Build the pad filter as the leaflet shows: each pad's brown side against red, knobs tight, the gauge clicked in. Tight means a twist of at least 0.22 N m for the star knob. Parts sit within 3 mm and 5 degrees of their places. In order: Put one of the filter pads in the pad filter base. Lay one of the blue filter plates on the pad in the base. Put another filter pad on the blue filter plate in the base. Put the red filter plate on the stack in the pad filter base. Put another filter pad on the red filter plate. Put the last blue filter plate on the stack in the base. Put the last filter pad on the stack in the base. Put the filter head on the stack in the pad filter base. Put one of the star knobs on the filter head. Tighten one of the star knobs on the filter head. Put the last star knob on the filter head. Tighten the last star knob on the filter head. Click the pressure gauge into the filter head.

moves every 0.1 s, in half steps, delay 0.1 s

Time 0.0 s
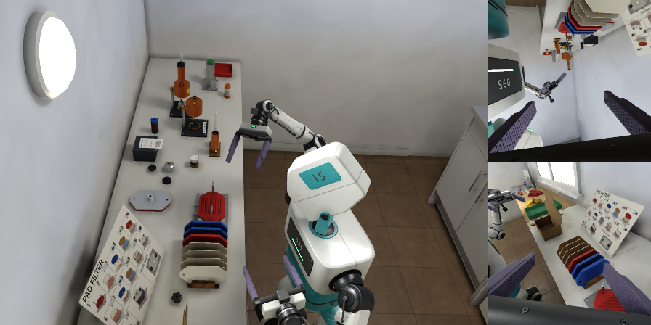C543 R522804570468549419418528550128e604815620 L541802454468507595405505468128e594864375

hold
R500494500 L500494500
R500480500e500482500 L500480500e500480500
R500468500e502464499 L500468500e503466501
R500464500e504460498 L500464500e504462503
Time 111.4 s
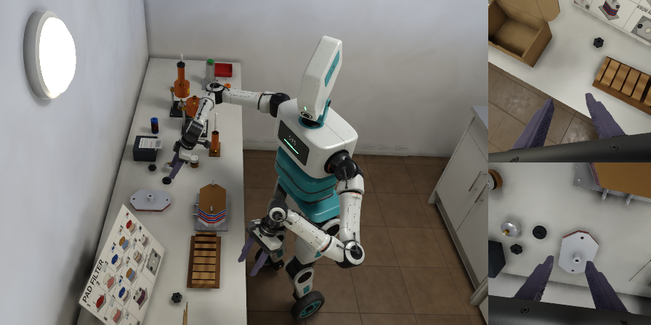C543 R442855600460592499504500400060e488795672 L530843476468591475439500579060e617814475

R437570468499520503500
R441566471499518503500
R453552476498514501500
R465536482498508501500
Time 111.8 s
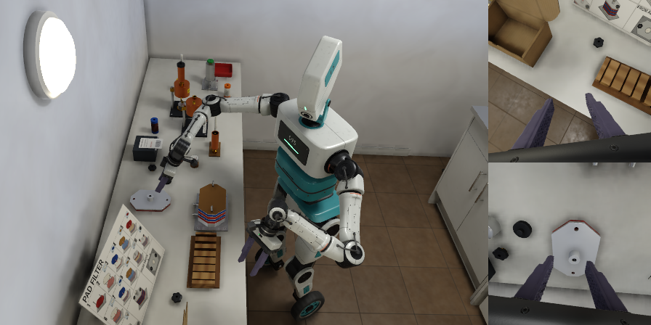C543 R429870593460592504490501400060e487802658 L530843476468591475439500579060e617814475

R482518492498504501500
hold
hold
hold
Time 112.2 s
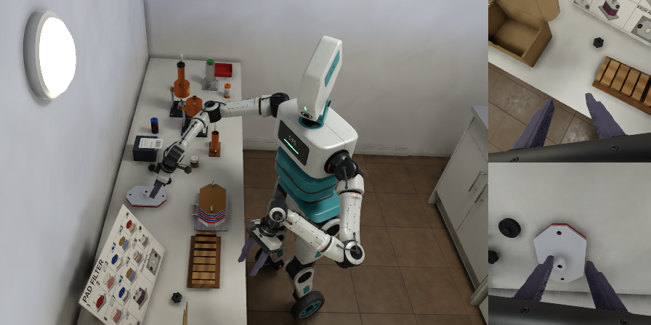C543 R426873592460592505487500401060e487803655 L530843476468591475439500579060e617814475

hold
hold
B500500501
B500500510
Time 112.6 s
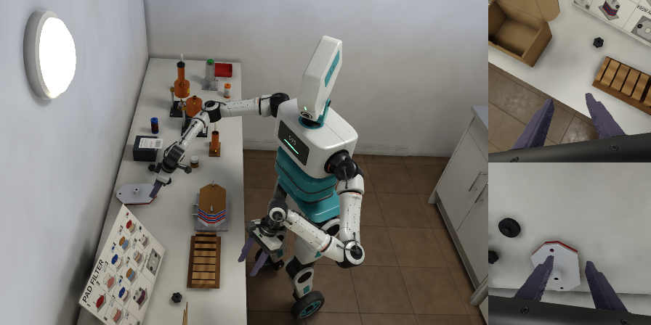C543 R426873592460591505488500401060e487803655 L530843476468591475439500579060e617814475

B500500524
R500500496 L502500499 B500500532
B500500527
R500500500 B500500513
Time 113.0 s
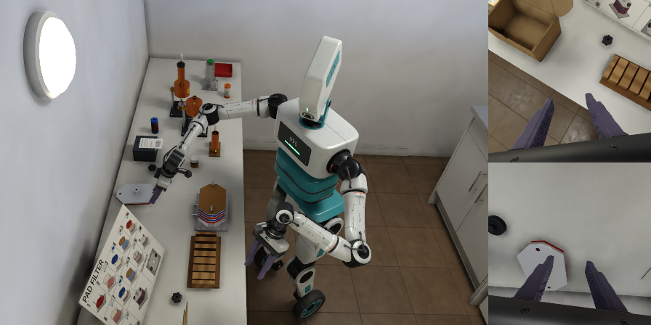C543 R428873579460591502495500400060e483803646 L540843471469591473434500575060e628814476

R500500504
L498500501
hold
hold
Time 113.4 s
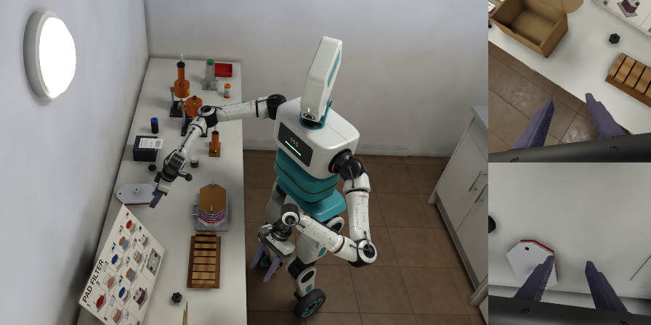C543 R428873577460591502496500400060e483803646 L541843470470591473433500574060e628814476

hold
R497500503
R488500516500498500500
R475500533500496500500
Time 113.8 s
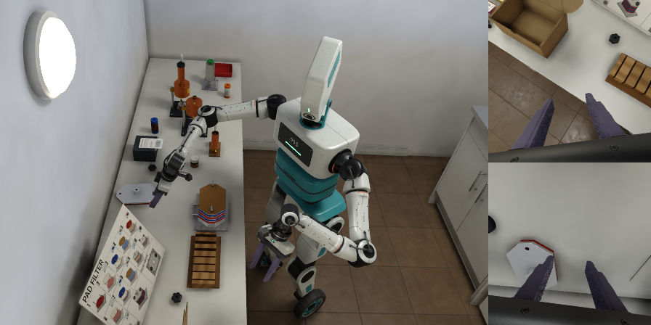C543 R427873579460591501496500400060e483803647 L541843470470591473433500574060e628814476

R462500552500494500500
R453500562500494500500
R449500568500494500500
R450500566500492500500
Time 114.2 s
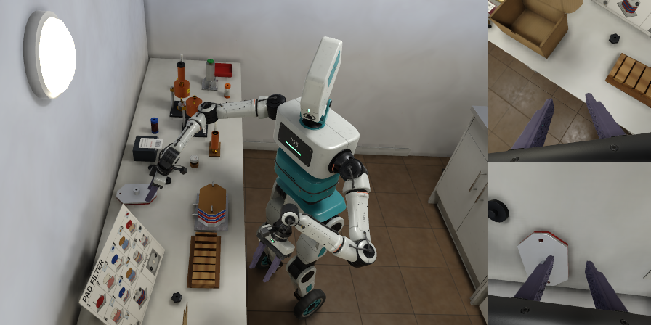C543 R417873591460592500501500400060e483802656 L541843470470591473433500574060e628814476

R460500553500494500500
R474500535500496500500
R486500519
Re499492503
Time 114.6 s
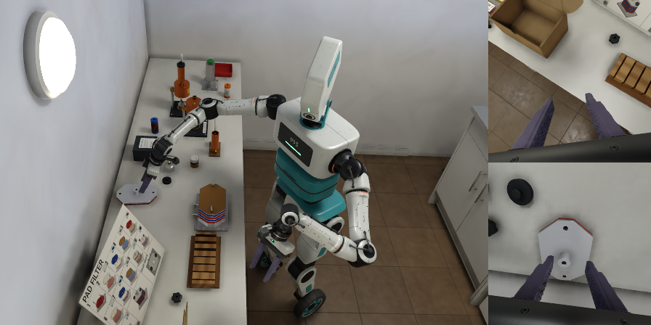C543 R411873600460592498504500400060e484802660 L541843470470591473433500574060e628814476

hold
hold
R489512505501500502500
R476526510
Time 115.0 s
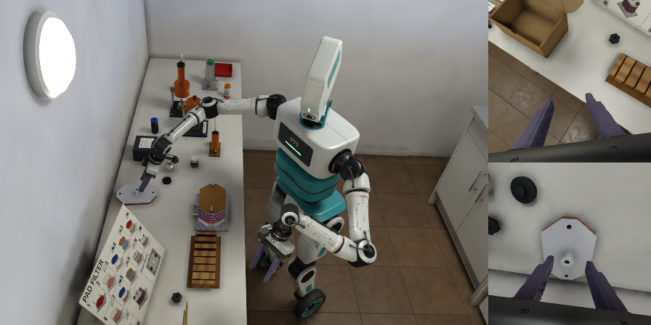C543 R410874600459591498504500400060e484801660 L541843470470591473433500574060e628814476

R473538508
R475544502
R480542500
R485534500
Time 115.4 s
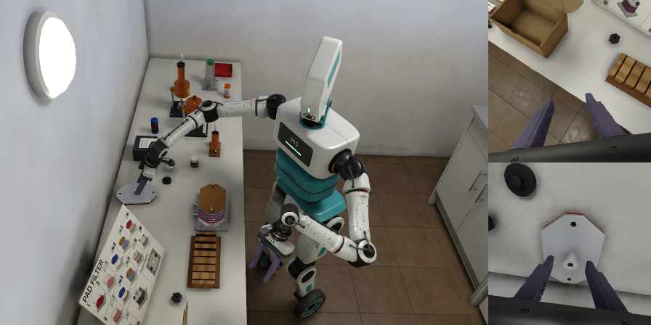C543 R404883601460591498504500400060e484805654 L541843470470591473433500574060e628814476

R493520499
hold
hold
R499498503500500500460
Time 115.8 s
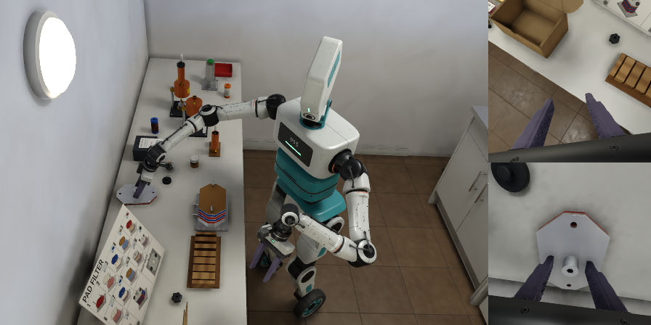C543 R404886601459591498504500400060e484807653 L541843470470591473433500574060e628814476

R499500503500500500460
R500500500500500500460
hold
R500500500500500500460
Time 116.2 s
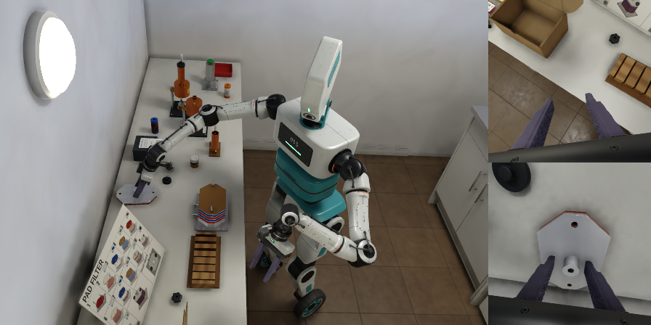C543 R404886601459591498504500400034e484807653 L541843470470591473433500574060e628814476

R500500500500500500465
hold
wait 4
R501474502
R506446499500498500500
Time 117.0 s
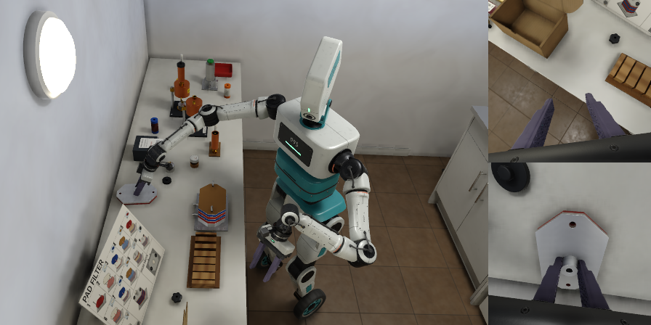C543 R404885602460592499504501400029e484806654 L541843470470591473433500574060e628814476

R521414489498488501500
R544400485498478501500e499458557
R558400483499472503500e503458562
R566408482500470500500e506462554
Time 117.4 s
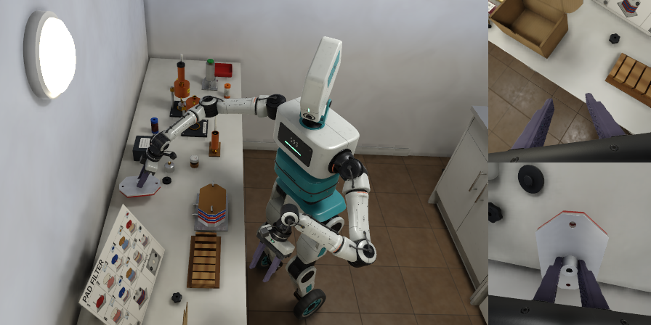C543 R412865599460591492518500402029e484798665 L541843470470591473433500574060e628814476

R572418479500466500500e508468549
R578428479500462500500e512476547
R583442479500460500500e512478543
R582452477500462500500
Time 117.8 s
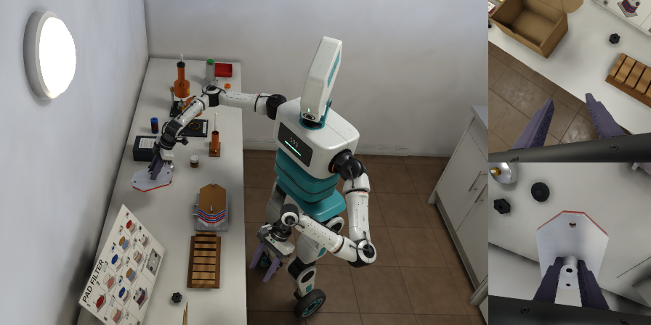C543 R431850595464591481548500412029e486792675 L541843470470591473433500574060e628814476

R582468477500462500500
R582476477498460501500
R584484478499460498500
R584490478499462498500
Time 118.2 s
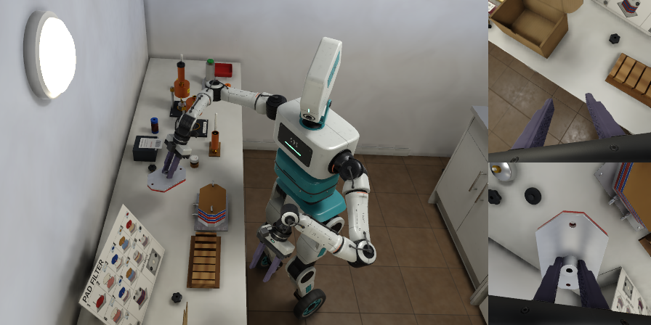C543 R449846590471591471571500430029e489791681 L541843470470591473433500574060e628815476

R583498479500462500500
R583504479500462500500
R583506481500462500500
R583508481498462501500
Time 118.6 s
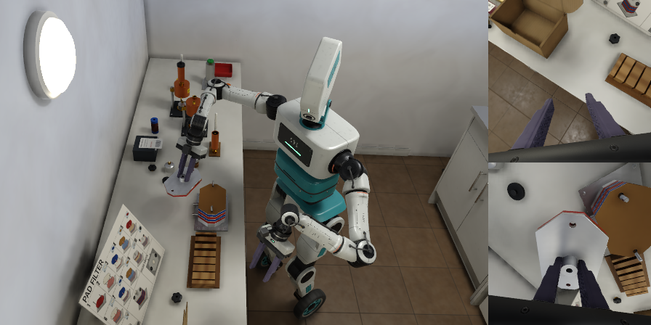C543 R467847586480591464588501453029e490792684 L541843470470591473433500574060e628815476

R583508481497462499500
R582510484499462498500
R582510484500462500500
R581508484500464500500e497500493
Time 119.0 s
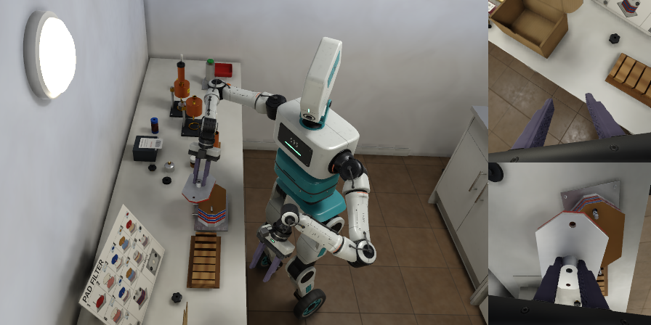C543 R483850582490591460597500477029e491793684 L541843470470591473433500574060e628815476

R564504487500470500500e496500491
R544502492500480500500e496500491
R524502496500490500500e498500495
hold
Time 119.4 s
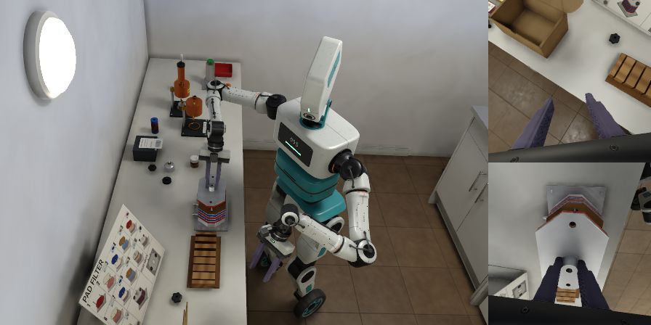C543 R493851580497591459600501493029e490793683 L541843470470591473433500574060e628814476

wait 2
E498501
E484506
E457516
E423528
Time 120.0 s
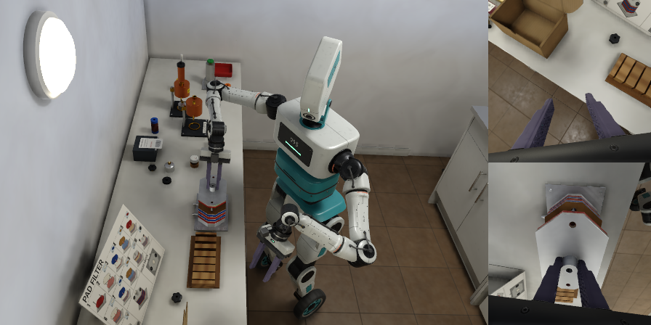C543 R493851580497591459600500493029e490793683 L541843470470591473433500574060e628814476

E392539
E369547
E358551
E360550
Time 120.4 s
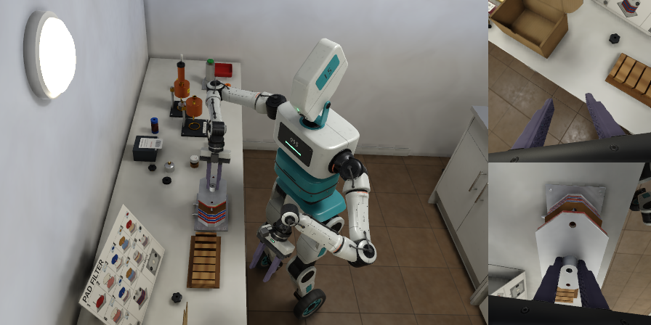C543 R493851580497591459600500493029e490793683 L541843470470591473433500574060e628814476

E375545
E401535
E437523
hold
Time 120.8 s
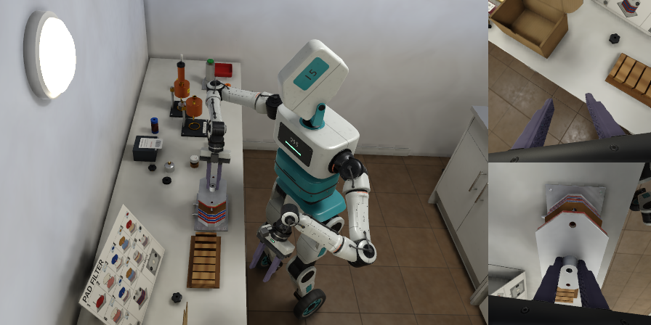C543 R493851580497591459600500493029e490793683 L541843470470591473433500574060e628814476

hold
hold
hold
hold
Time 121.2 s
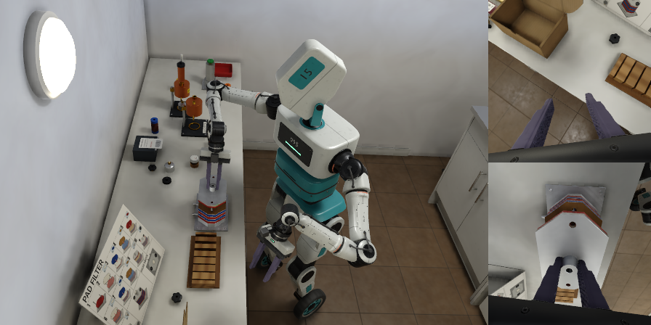C543 R493851580497591459600500493029e490793683 L541843470470591473433500574060e628814476

hold
R500504502
R500514504500498500500
R500518504
R500518502
R500522500
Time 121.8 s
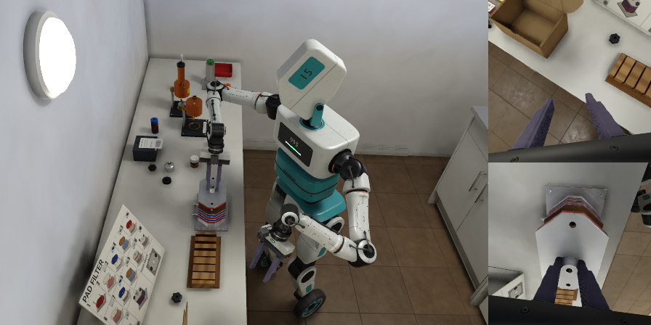C543 R493855581497591460600500494029e490794683 L541843470470591473433500574060e628814476

R502528500
R502528500
R502524500
R500512500
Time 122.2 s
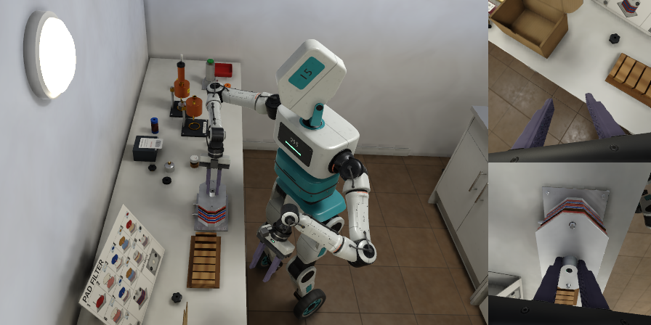C543 R493861581497591460600500494029e490797683 L541843470470591473433500574060e628814476

hold
hold
hold
R502500500500500500521
hold
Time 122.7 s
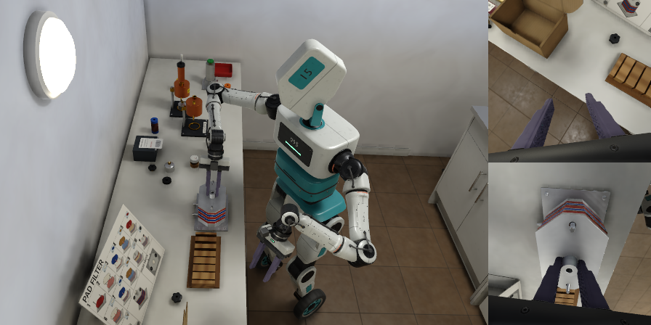C543 R493863581497591460600500494029e490797683 L541843470470591473433500574060e628814476

hold
hold
hold
hold
R500488506
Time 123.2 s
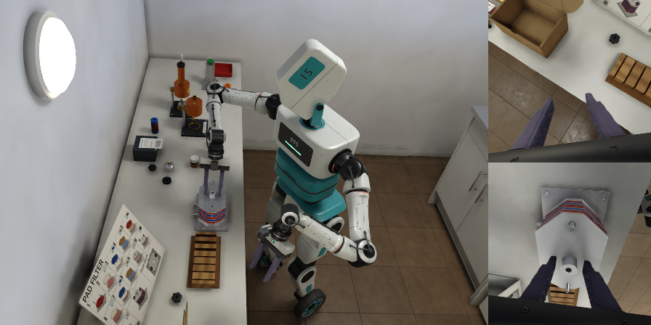C543 R493862581497591459600500494050e490797683 L541843470470591473433500574060e628814476

R501466516
R492452530500498498500
R475454545504496498500
R454470557508492500510
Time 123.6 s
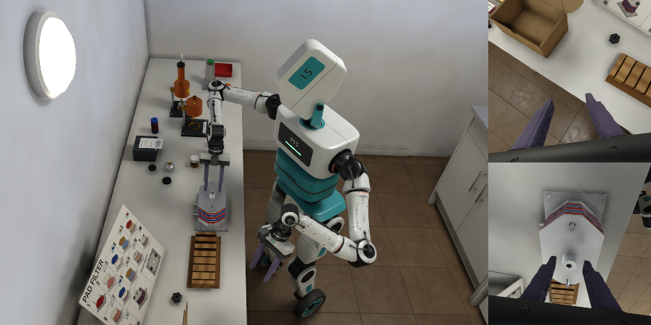C543 R492855585498592460600500495050e493793689 L541843470470591473433500574060e628814476

R434492564512488501500
R422506569514486499500
R418510571514484499500
R420510571514484501500
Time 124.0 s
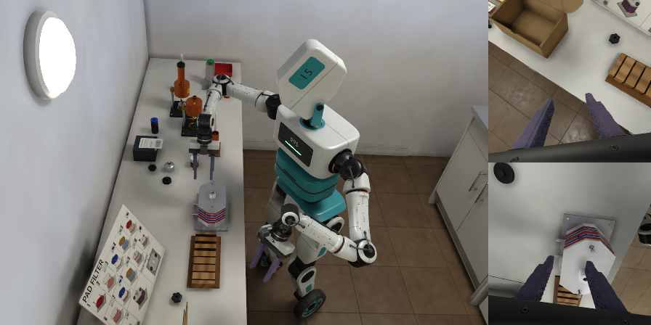C543 R477853600502595468600499504060e497791694 L541843470470591473433500574060e628814476

R420512571514486503500
R420518569514486503500e498492500
R420524567514486503500
R422534565514486505500
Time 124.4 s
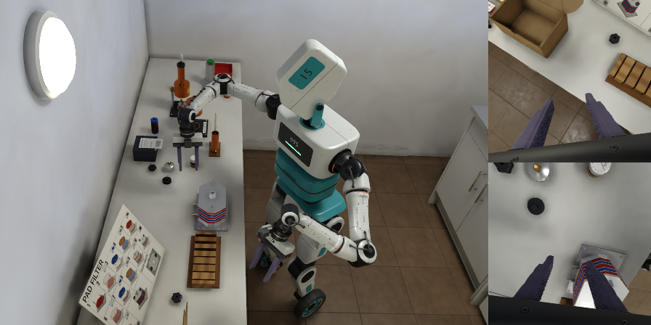C543 R457857617504598479599499517060e496790694 L541843470470591473433500574060e628814476

R428548562512486505500
R441548553510488505500
R456540535508492502500
R475528521506496502500
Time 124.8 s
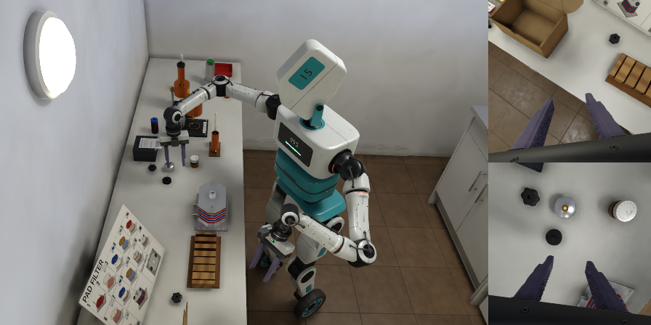C543 R445866628504599486597499525060e494792690 L541843470470591473433500574060e628814476

R490514507
hold
hold
hold
